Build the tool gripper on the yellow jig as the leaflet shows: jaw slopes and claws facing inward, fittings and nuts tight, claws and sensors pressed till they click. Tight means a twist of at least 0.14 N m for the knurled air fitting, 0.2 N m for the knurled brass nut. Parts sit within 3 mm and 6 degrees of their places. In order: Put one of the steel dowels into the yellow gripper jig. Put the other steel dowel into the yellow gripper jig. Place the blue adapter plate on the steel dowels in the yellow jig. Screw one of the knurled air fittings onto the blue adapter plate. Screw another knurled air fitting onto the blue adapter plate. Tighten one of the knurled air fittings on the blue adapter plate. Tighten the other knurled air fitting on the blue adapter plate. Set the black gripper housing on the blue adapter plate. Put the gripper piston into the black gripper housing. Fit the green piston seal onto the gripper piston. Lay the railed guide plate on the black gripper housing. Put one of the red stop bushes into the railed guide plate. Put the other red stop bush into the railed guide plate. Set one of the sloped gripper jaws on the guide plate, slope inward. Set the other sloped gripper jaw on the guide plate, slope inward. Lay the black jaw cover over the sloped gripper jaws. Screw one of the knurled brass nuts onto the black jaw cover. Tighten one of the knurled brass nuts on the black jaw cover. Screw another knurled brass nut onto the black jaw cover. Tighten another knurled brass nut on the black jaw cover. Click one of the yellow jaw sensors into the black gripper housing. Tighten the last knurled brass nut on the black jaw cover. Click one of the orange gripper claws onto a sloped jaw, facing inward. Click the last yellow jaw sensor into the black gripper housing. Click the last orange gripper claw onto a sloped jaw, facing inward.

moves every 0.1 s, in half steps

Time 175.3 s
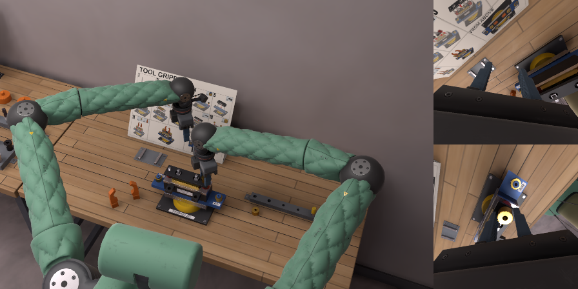C547 R493850533500600500545500411031e600769469 L473846584500600500530500405052e359775530

R501496497500386500500e502538512
R501498497502386499500
R499496498502388499500
R501498496500386500500
R501498497500388500500e501530508
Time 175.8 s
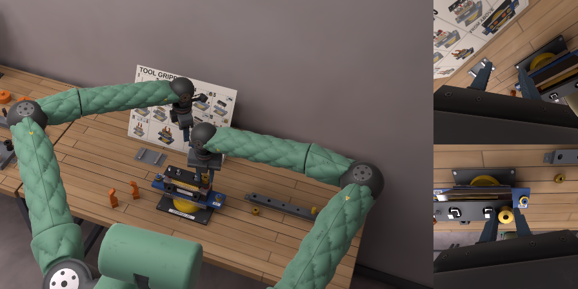C547 R493850533500600500600500493031e602777471 L473846584500600501530501405052e359775530

R501498497501390502500
R501496497500388500500
R501498497500388500500
R501498497500386500500
R501498497500388500500e502528506
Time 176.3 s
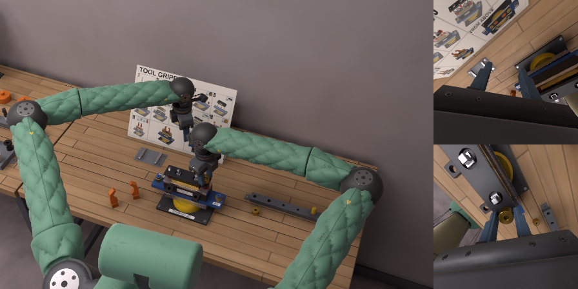C547 R493850533500600500557500582031e603784471 L473846584500600501530501405052e359775530

R501496497500386500500
R501496496500388500500
R501498496501386502500e498528507
R501498497501388502500
R501498497500384500500
